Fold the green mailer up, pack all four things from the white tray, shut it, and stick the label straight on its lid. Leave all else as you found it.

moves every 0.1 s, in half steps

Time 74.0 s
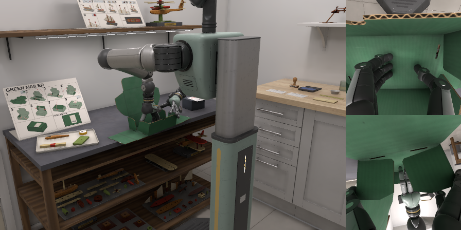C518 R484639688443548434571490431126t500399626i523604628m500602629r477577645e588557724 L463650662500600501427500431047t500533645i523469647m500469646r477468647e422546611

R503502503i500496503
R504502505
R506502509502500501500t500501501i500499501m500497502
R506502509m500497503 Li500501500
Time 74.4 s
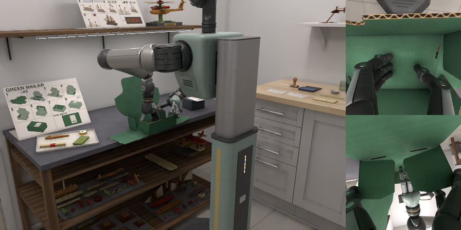C518 R485639689442548434571490430126t500400627i523602629m500603628r477577645e589557724 L463650662500600501427501431046t500533645i523468647m500469646r477468647e422546610

R506504507
R504504505i500499501m500498502
Rm500496503
Rm500495504
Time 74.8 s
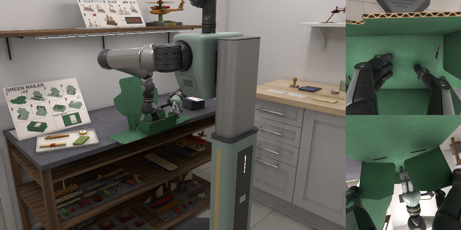C518 R485639690442548434571490430126t500400627i523601630m500604627r477577645e590557724 L463650662500600501427501431046t500533645i523468647m500469646r477468647e422546611

Rt500500499
hold
hold
Rt500500501
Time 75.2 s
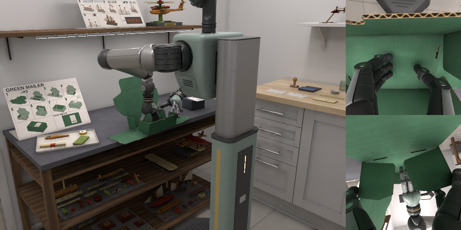C518 R485639690442548434571490430126t500399626i523601630m500603628r477577645e590557724 L463650662500600501427501431046t500533645i523468647m500469646r477468647e422546611

Li500502500
hold
Lt500498500
R502502501t500502501 Lt500498501
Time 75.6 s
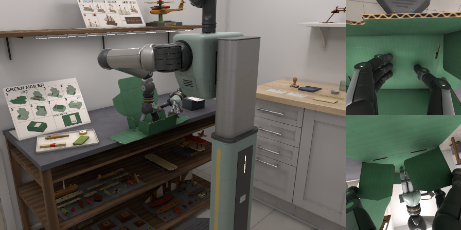C518 R485639690442548434571490430126t500398626i523601630m500603628r477577645e590557724 L463650662500600501427500431047t500533645i523469647m500469646r477468647e422546611

hold
hold
hold
Rm500498502 Lt500499500
Rt500500501m500500501
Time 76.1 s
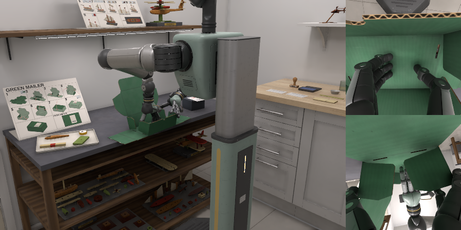C518 R485639690442548434571490430126t500399626i523601630m500603628r477577645e590557724 L463650662500600500427500431046t500533645i523469647m500469646r477468647e423546611

R502502499t500499500m500499500r500501500
Rt500499499m500499501r500501499
R501502498502496501500m500497502r500502499
Rr500502498
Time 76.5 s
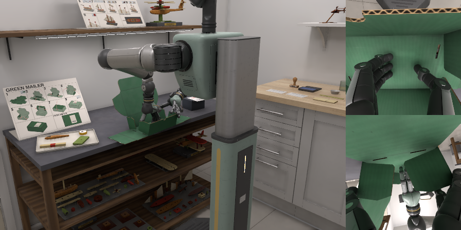C518 R486639690443548434571490431126t500397625i523601630m500605627r477577644e590557724 L463650662500600500427500431047t500533645i523469646m500469646r477468647e423546611

Rr500504498
Rm500499500r500503498
Rm500499499
R499502498m500496501r500500501
Ri500496502m500492505r500498502
